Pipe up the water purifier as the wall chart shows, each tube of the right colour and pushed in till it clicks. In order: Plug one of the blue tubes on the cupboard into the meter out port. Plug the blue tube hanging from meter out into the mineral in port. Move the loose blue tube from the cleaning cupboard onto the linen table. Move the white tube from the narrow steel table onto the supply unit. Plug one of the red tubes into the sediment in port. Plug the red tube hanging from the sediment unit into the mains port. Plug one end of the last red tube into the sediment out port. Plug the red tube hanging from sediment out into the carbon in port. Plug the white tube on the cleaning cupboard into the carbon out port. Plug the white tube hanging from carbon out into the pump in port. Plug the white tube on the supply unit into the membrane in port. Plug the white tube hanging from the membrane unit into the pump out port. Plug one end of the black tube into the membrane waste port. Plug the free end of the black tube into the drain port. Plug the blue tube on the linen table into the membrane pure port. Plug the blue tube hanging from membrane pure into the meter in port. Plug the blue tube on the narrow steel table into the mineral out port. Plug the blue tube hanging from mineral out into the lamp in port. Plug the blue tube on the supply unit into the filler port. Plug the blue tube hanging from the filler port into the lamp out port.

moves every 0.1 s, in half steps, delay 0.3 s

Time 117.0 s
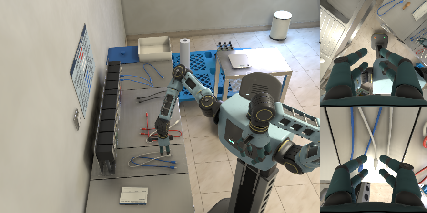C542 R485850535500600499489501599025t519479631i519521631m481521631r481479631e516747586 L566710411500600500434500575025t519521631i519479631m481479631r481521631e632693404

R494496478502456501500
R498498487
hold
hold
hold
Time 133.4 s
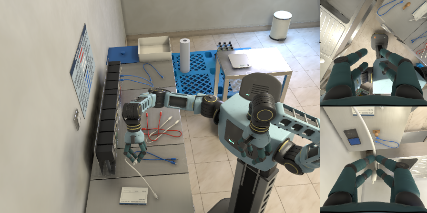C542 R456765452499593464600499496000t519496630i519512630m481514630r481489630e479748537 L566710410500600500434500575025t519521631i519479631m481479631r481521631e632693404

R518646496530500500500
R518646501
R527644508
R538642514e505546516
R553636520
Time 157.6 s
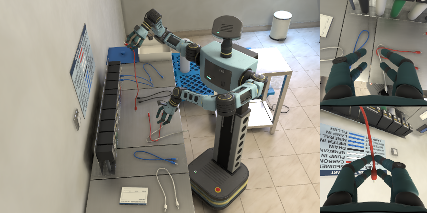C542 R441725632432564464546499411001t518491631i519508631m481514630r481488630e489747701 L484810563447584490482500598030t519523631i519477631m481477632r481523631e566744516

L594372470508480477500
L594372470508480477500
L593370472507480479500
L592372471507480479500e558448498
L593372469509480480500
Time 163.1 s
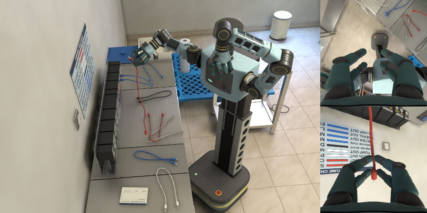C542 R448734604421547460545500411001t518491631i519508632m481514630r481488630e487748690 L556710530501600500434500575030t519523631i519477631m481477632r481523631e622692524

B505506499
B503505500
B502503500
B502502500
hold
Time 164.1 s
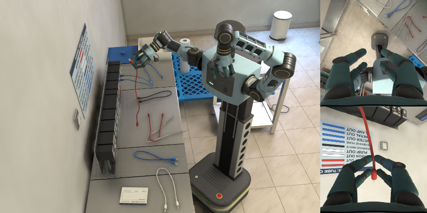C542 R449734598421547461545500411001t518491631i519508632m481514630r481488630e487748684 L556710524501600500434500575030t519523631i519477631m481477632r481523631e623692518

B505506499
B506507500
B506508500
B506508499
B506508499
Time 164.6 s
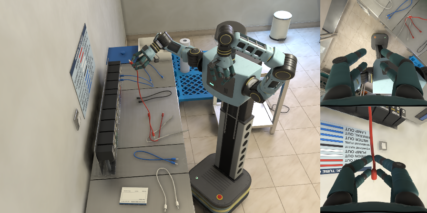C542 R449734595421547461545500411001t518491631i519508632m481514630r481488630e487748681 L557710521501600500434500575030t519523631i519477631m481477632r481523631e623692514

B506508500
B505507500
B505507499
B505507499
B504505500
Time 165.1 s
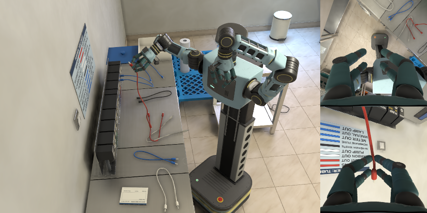C542 R449735590421547461545500410001t518491631i519508632m481514630r481488630e488748676 L557710516501600500434500576030t519523631i519477631m481477632r481523631e623692509

B503504500
B503503500
hold
B500501500
B500501500
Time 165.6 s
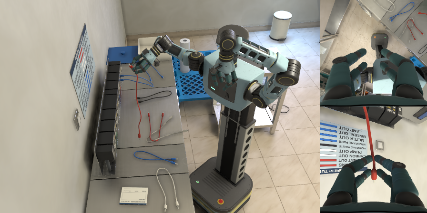C542 R450735586421547461544500410001t518491631i519508632m481514630r481488630e488748672 L557710512501600500435500576030t519523631i519477631m481477632r481523631e623692505

B502502500
B503503500
B503505499
B504506499
B505506500
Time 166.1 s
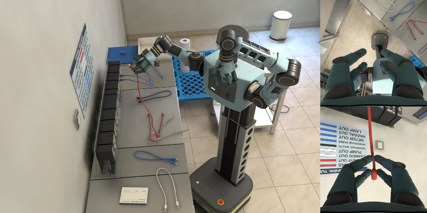C542 R450734585421547461544500410001t518491631i519508632m481514630r481488630e489748671 L557710511500600500435500576030t519523631i519477631m481477632r481523631e623692504

B505507500
B506508500
B506508499
B506508499
B506508500
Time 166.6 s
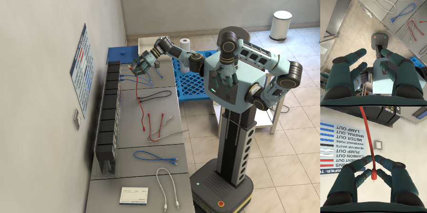C542 R450735581421547461544500410001t518491631i519508632m481514630r481488630e489748667 L557710507501600500435500576030t519523631i519477631m481477632r481523631e623692500

R504498500 B506507500
B505507499
B505506499
B504505500
B503504500
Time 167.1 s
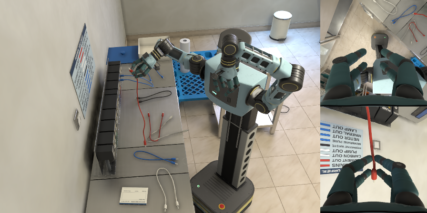C542 R450735576421547461544500410001t518491631i519508632m481514630r481488630e489748662 L557710501501600500435500576030t519523631i519477631m481477632r481523631e623692494

B502503500
B501502500
hold
B501501500
B502502500
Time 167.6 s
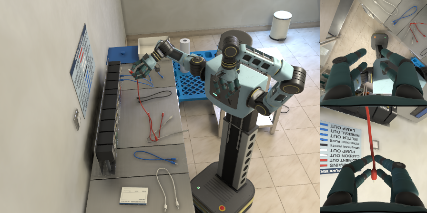C542 R450734573421547461544500410001t518491631i519508632m481514630r481488630e490748659 L557710498501600500435500576030t519523631i519477631m481477632r481523631e624692491

B503504500
B503505499
B504505499
B505506500
B506507500
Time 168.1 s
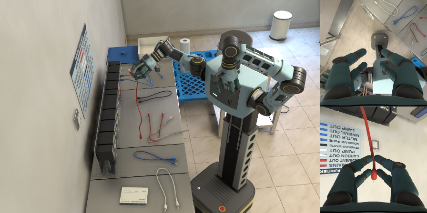C542 R450735572421547461544500410001t518491631i519508632m481514630r481488630e490748657 L557710497501600500435500576030t519523631i519477631m481477632r481523631e624692489

B506508499
B506508499
B506508500
B506508500
B505508499
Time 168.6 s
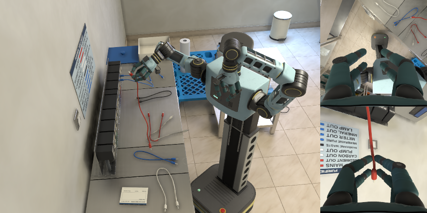C542 R451734567421547462544500410001t518491631i519508632m481514630r481488630e490748653 L558710493501600500435500576030t519523631i519477631m481477632r481523631e624692485

B505507499
B505506500
B504505500
B503504500
B502503500
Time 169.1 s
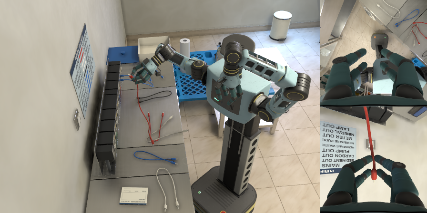C542 R451734562420547462544500410001t518491631i519508632m481514630r481488630e491748648 L558710487501600500435500576030t519523631i519477631m481477632r481523631e624692480

hold
hold
B501501500
B502503500
B503504499
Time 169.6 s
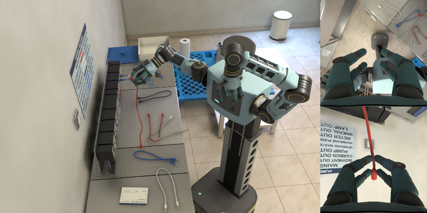C542 R451735559421547462544500410001t518491631i519508632m481514630r481488630e491748646 L558710485501600500435500576030t519523631i519477631m481477632r481523631e624692477

B504505499
B504506500
B505506500
B506507500
B506508499
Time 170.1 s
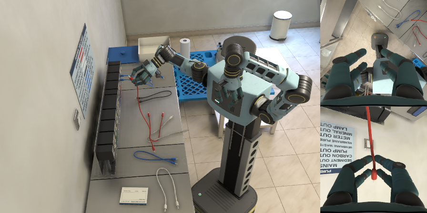C542 R451735558420547462543500410001t518491631i519508632m481514630r481488630e491748644 L558710483501600500435500576030t519523631i519477631m481477632r481523631e624692475

B506508499
B506508500
B506508500
B505507499
B505506499
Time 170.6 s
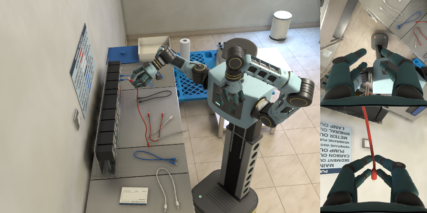C542 R452734553420547462543500410001t518491631i519508632m481514630r481488630e492748639 L558710478501600500436500576030t519523631i519477631m481477632r481523631e624692470

B504506500
B504505500
B503504500
B502503500
hold
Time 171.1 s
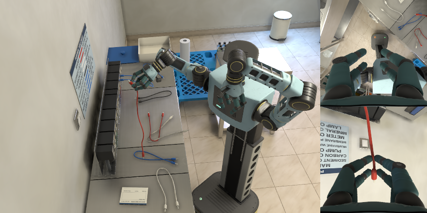C542 R452734549420547462543500410001t518491631i519508632m481514630r481488630e492748634 L558710473501600500436500577030t519523631i519477631m481477632r481523631e624692465

hold
B501501500
B502503500
B503504499
B504505499
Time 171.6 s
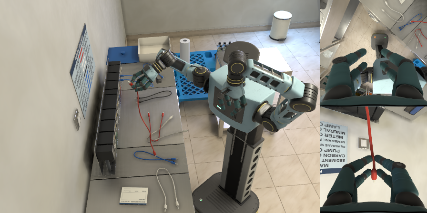C542 R452734547420547462543500410001t518491631i519508632m481514630r481488630e492748633 L558710471501600500436500577030t519523631i519477631m481477632r481523631e624692464

B505506500
B505507500
B505507500
B506507499
B506508499
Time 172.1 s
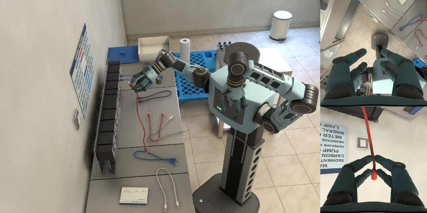C542 R452735544420547462543500410001t518491631i519508632m481514630r481488630e492748630 L558710469501600500436500577030t519523631i519477631m481477632r481523631e624692460

B506508500
B506508500
B506508499
B505507499
B504506500
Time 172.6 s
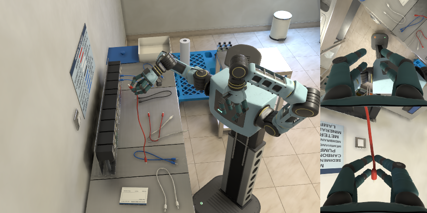C542 R452734539420547462543500410001t518491631i519508632m481514630r481488630e493748625 L558710464501600500436500577030t519523631i519477631m481477632r481523631e625692455

B503505500
B503504500
hold
B501501500
B501501500
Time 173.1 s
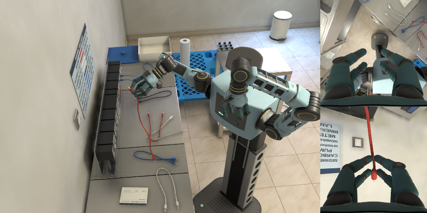C542 R453734535420547463543500410001t518491631i519508632m481514630r481488630e493748621 L559710459501600500436500577030t519523631i519477631m481477632r481523631e625692451

B502502500
B502502499
hold
hold
hold
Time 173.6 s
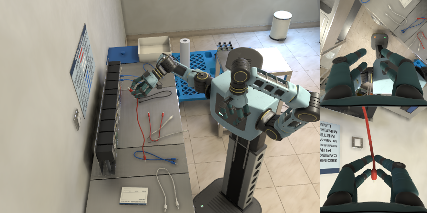C542 R453734534420547462543500410001t518491631i519508632m481514630r481488630e493748619 L559710458501600500436500577030t519523631i519477631m481477632r481523631e625692449

hold
hold
hold
hold
hold
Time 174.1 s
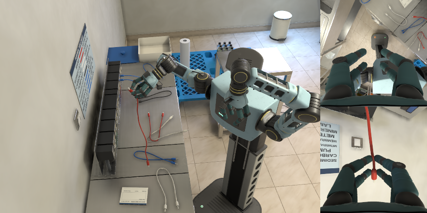C542 R453734534420547463543500409001t518491631i519508632m481514630r481488630e493748619 L559710458501600500436500577030t519523631i519477631m481477632r481523631e625692449

hold
hold
hold
hold
hold
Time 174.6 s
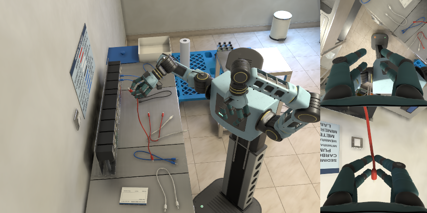C542 R453735533420547463543500410001t518491631i519508632m481514630r481488630e493748619 L558710457501600500436500577030t519523631i519477631m481477632r481523631e624692449

hold
hold
R506526506504510493500
R508558511507520483500
R508592518512532466500
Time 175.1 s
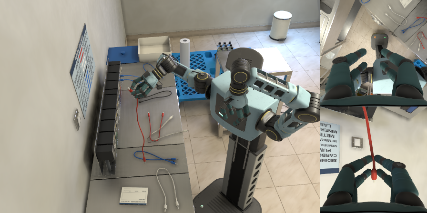C542 R453734534420547463543500409001t518491631i519508632m481514630r481488630e493748619 L558710457501600500436500577030t519523631i519477631m481477632r481523631e625692449

R509612521517540448500
R512624520517544436500
R515628515515544431500
R520630509512536429500
R526632507507524429500
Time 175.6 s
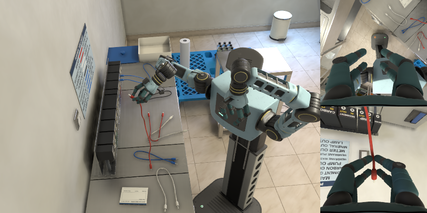C542 R454749537425563479527499404001t518491631i519508632m481514630r481488630e490750616 L559710458500600500436500577030t519523631i519477631m481477632r481523631e624692449

R529634505506514428500
R529634505505506429500
R530636503503502437500
R525636505501500448500
R506630515500500468500
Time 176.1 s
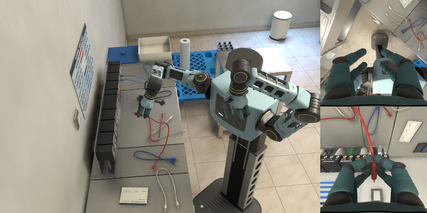C542 R458780539467595499503500400001t518491631i519508632m481514630r481488630e486754611 L558710457501600500436500577030t519523631i519477631m481477632r481523631e625692449

R480622528
R447604546
R419584560499500502500
R399564567
R391550565
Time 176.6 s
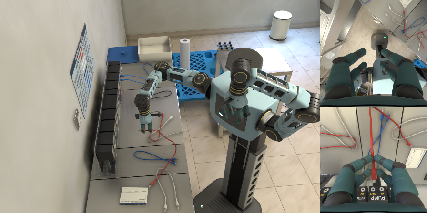C542 R461811541503600500501500400001t518491631i519509632m481514630r481488630e488759612 L558710457501600500436500577030t519523631i519477631m481477632r481523631e625692449

R397536546e487514479
R412526522e478516465
R444512506e483512472
R475502500
hold
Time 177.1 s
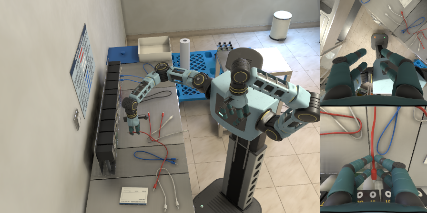C542 R441827555504600500501500400001t518491631i519509632m481514630r481488630e488761612 L558710458500600500436500577030t519523631i519477631m481477632r481523631e625692449

hold
hold
hold
hold
R489498499t501521489i500469481m500474486r500526485
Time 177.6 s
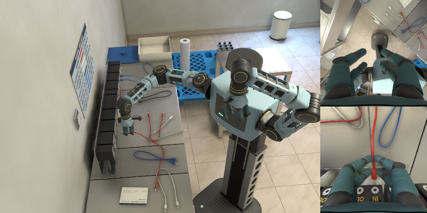C542 R433828556502600500501500400001t518491631i519509632m481514630r481488630e486763609 L559710458501600500436500577030t519523631i519477631m481477632r481523631e625692449

R476498498500498500500t501526485i500464474m500467480r500532479
R468496496500496500500i500463473m500467479
R468496496501496503500t501526484r500532479
R472498496501496503500
R478498499
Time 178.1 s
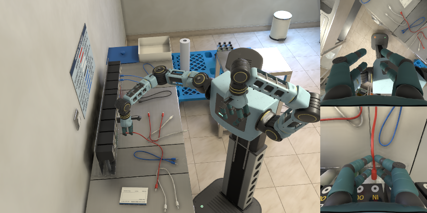C542 R431828556502600500502500400001t518491631i519508632m481513630r481489630e485763608 L558710458501600500436500577030t519523631i519477631m481477632r481523631e625692449

R482498499
R482496499
R483498498
R480498498
R478498499
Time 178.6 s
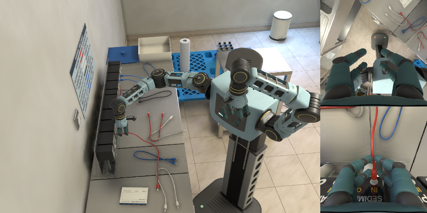C542 R424828555502600500504500400001t518491631i519508632m481513630r481489630e483765603 L558710458501600500436500577030t519523631i519477631m481477632r481523631e625692449

R476498498
R479500497
R485498498
R491498500
R498498499
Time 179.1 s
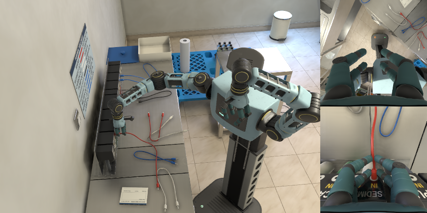C542 R421828555502600500504500400001t518491631i519508632m481513630r481489630e481766599 L559710457500600500436500577030t519523631i519477631m481477632r481523631e624692449

R500498500
hold
hold
hold
Rt501525485i500464474m500468480
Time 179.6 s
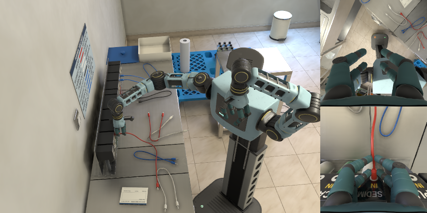C542 R421828555502600501504500400001t518491631i519508632m481513630r481489630e481766600 L559710458500600500436500577030t519523631i519477631m481477632r481523631e624692449

Rt501517490i500473483m500476487r500524487
Rt501501497i500494495m500493497r500506497
Rt501489500i500511499m500506501r500492501
Rt500488500i500514500m500508501r500490501
Rt500487501i500515500m500509501r500490501
Rt500495501i500508501m500506501r500494501
Rt500499500i500502500m500502500r500498500
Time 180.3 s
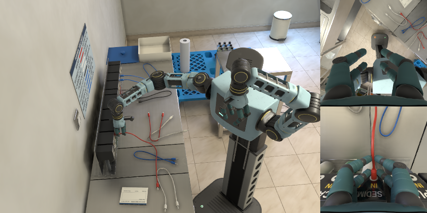C542 R421828555502600500504500400004t519489630i519510630m481514630r481486630e482766600 L559710457500600500436500577030t519523631i519477631m481477632r481523631e624692449

Rr500501500
R504498500t500501500
Rr500501500
hold
R504494500
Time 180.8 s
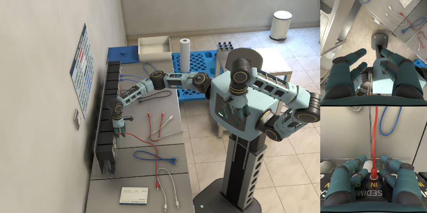C542 R421828555501600500504500400027t519478631i519522631m481521631r481478631e482766600 L559710458501600500436500577030t519523631i519477631m481477632r481523631e625692449

R513470501
R527444497500498500500
R551434478500480500500
R572442453500462500500
R580470421500446500500
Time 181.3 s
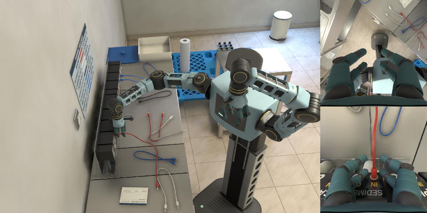C542 R421827555501600500504500400027t519479631i519522631m481521631r481479631e482766601 L558710458501600500436500577030t519523631i519477631m481477632r481523631e625692449

R577496394500440500500
R572514378501436498500
R570524374500436500500
R568536377498436499500e482528426
R565548383498436499500e486530422
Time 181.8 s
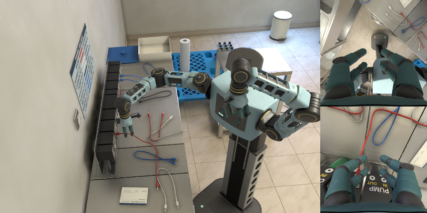C542 R435818543500600501532501405027t519479631i519522631m481521631r481479631e482764602 L559710458501600500436500577030t519523631i519477631m481477632r481523631e625692449

R565556387498436499500e489530416
R565562387497436501500
R562562388497438501500
R562564388497438501500
R562564388499438502500
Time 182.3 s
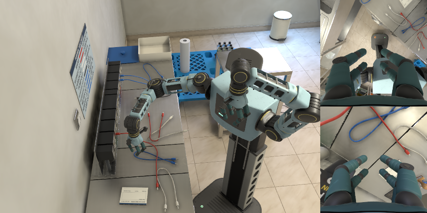C542 R448827515501600501574500433027t519479631i519522631m481521631r481479631e478771585 L559710457501600500436500577030t519523631i519477631m481477632r481523631e625692449

R562564388499436502500
R562562388497436501500
R560562391497440501500
R555554405496458503500
R544544424496476503500
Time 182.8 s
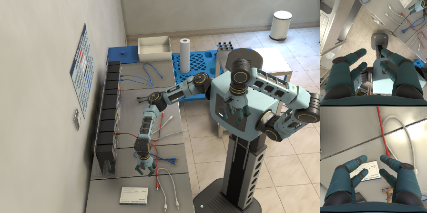C542 R461841489500600501597500476026t519479631i519522631m481521631r481479631e480778562 L559710457501600500436500577030t519523631i519477631m481477632r481523631e625693449

R527526455
R512512482
hold
hold
R500500504500500500500
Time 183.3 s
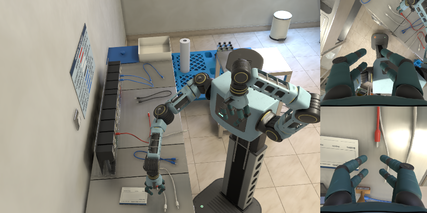C542 R472853469500600500600500506026t519479631i519522631m481521631r481479631e488782542 L559710457500600500436500577030t519523631i519477631m481477632r481523631e625693449

hold
hold
hold
hold
R500498504
